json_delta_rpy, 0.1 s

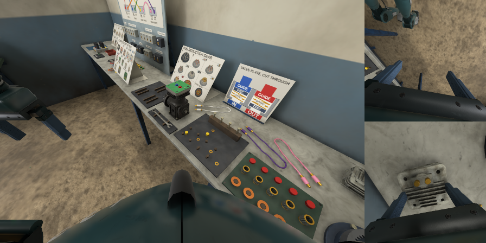R 262 -723 840, 0 0 -100, -58 81 0, 94. L 301 356 1079, 0 0 -100, 0 100 0, 110. Base. Head 0 46. Camera 110 0 1322, 70 0 -72, 0 -100 0

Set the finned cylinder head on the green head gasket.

{"right": {"position": {"x": 0.0, "y": 0.0, "z": 15.0}, "grip": 0.73}}
